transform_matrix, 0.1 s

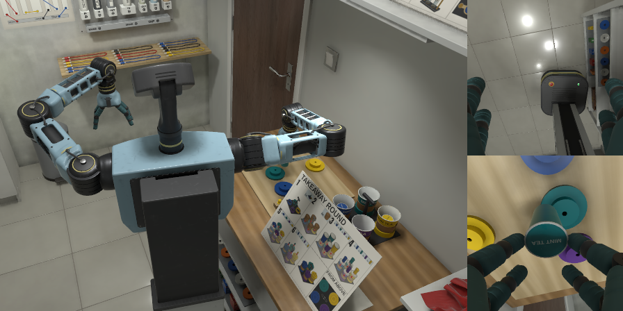R 450 -503 146, 21 -4 -98, 20 98 0, 39, tips 19 -26 131, 19 29 131, -19 25 131, -19 -27 131. L 524 181 330, 0 0 -100, 0 -100 0, 112, tips 19 66 131, 19 -66 131, -19 -66 131, -19 66 131. Base. Camera -886 54 1207, 77 -19 -61, -23 -97 2
right matrix: -0.955 0.204 0.214 0.450 0.199 0.979 -0.043 -0.503 -0.218 0.001 -0.976 0.146; gripper: 0.039; thumb: 0.019 -0.026 0.131; index: 0.019 0.029 0.131; middle: -0.019 0.025 0.131; ring: -0.019 -0.027 0.131
left matrix: 1.000 0.000 -0.003 0.524 0.000 -1.000 0.001 0.181 -0.003 -0.001 -1.000 0.330; gripper: 0.112; thumb: 0.019 0.066 0.131; index: 0.019 -0.066 0.131; middle: -0.019 -0.066 0.131; ring: -0.019 0.066 0.131
base: 0.000 0.000 0.000

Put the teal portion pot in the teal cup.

right matrix: -0.926 0.322 0.198 0.400 0.314 0.947 -0.068 -0.553 -0.209 -0.001 -0.978 0.154; gripper: 0.036; thumb: 0.019 -0.024 0.130; index: 0.019 0.027 0.130; middle: -0.019 0.026 0.131
left matrix: 1.000 0.000 -0.001 0.524 0.000 -1.000 0.002 0.181 -0.001 -0.002 -1.000 0.330
